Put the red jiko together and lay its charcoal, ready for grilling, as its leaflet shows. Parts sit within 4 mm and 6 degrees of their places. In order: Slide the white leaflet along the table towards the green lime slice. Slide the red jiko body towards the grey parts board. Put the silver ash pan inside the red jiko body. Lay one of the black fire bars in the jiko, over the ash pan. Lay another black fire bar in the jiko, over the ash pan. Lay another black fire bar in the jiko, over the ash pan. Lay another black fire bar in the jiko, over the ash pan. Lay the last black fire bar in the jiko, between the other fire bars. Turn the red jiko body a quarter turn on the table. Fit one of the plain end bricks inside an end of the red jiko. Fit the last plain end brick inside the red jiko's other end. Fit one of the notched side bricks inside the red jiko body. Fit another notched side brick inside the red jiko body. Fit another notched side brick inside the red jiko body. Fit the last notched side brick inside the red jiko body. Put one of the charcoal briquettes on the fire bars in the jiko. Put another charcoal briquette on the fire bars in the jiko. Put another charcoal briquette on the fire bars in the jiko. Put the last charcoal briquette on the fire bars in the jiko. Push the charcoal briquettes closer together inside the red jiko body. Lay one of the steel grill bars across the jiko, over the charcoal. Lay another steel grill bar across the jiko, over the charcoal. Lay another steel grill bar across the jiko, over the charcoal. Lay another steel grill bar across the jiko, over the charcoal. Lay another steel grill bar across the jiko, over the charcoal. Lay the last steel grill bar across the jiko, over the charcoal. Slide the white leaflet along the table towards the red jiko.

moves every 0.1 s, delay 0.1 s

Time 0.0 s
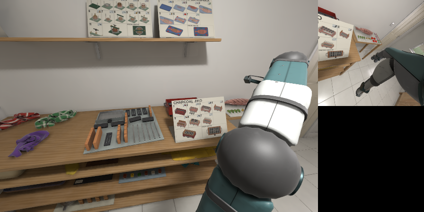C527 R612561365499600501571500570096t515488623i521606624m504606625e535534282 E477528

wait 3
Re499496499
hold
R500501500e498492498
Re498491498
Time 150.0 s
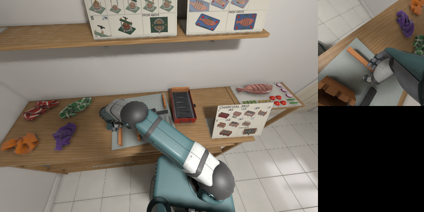C554 R423701344551584518416553487029t515525624i521568625m504568625e477585305 E507555

hold
R500503500
R501500500
hold
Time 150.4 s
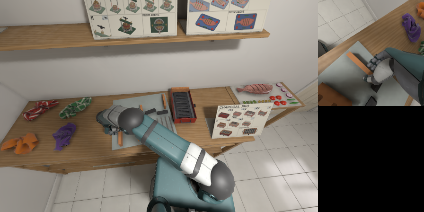C554 R420707341551584519418554484029t515525624i521568625m504568625e474591304 E507555

R500505500t500496500i500504500m500504500
R500513500
R500521500t500497500
R500523501
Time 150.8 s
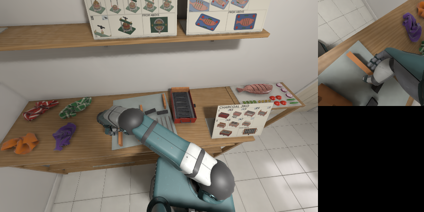C554 R420709341551584519418554484034t515522624i521571625m504571625e474593304 E507555

R501521500
R501516500
R500510500
R500505500
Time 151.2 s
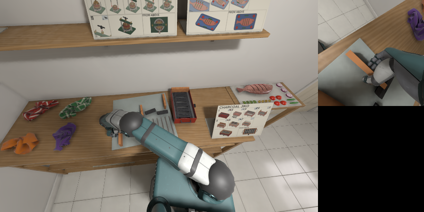C554 R420718341551584519418554484036t515521624i521572625m504572625e473600304 E507555

hold
hold
hold
Rt500506500i500495500m501496500
hold
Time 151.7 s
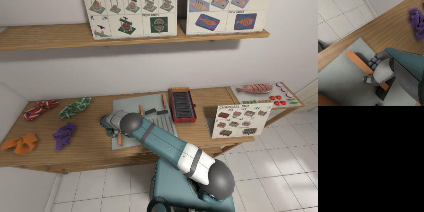C554 R420719341551584519417554484036t515521624i521572625m504572625e473601305 E507555

Ri500495500m500496500
Rt500504500i500495500m500496500
Rt500504500i500495500m500496500
Rt500499500i500497500m500496500
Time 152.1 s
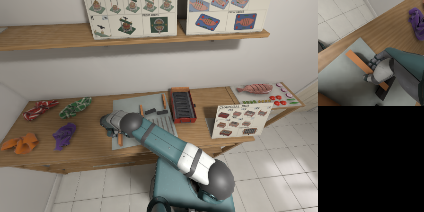C554 R420719341551584519417554484025t515527624i521566626m504567625e473601305 E507555

Ri500500499m500496501
Rm500495500
Rt500506499i500496499m500500499
Rt501513497i499492498m500499498
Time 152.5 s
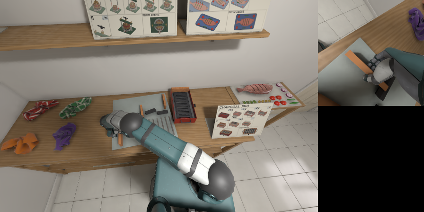C554 R420719341551584519417554484024t515525625i521565625m504563626e473601304 E507555

Rt501518495i499489497m500497498
Ri499489497m500495498
R501498500500499500500t501513496
R501485500t501512497i500488497
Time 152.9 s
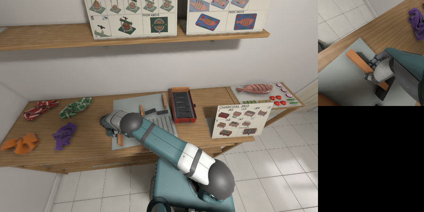C554 R420719341551584519417554484018t515531623i521564625m504564625e473601304 E507555

R503470501500501500500
R511456504501504501500m500495499
R524453508501508502500
R542462514501515504500
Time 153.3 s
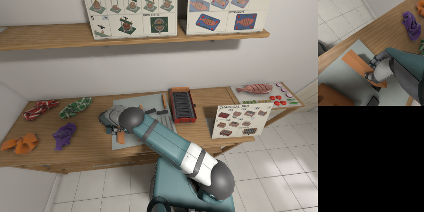C554 R423706342550584518416553487014t515533623i521562625m504563625e475591304 E507555

R557477518502521505500
R565486521502523505500
R566488521502524506500
R566488521502525506500
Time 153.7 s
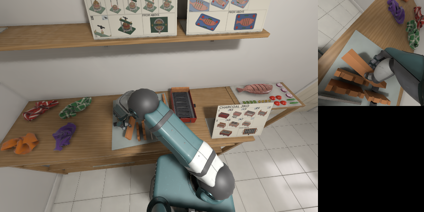C554 R445697349547588506412546513014t515533623i521561625m504562625e487571308 E507555

R567488521502525505500
R568489521502525505500
R568491520502524505500
R569492518502524504500
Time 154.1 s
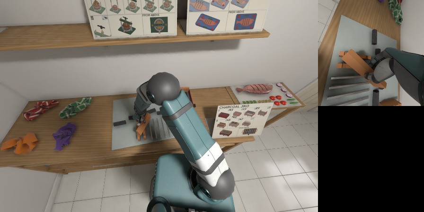C554 R471693356540592494419538545014t515533623i521561625m504562625e502559313 E507555

R570492517502523503500i499489497m500496498
R570492517502523503500t502512497m500495498
R571492518502524503500
R571493517502524503500
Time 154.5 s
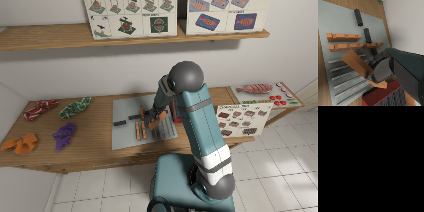C554 R498691362531594484437532570014t515532624i521561625m504562625e517553317 E507555

R571493517503525503500
R571493517503525503500
R571492517503524503500
R571493516503523502500
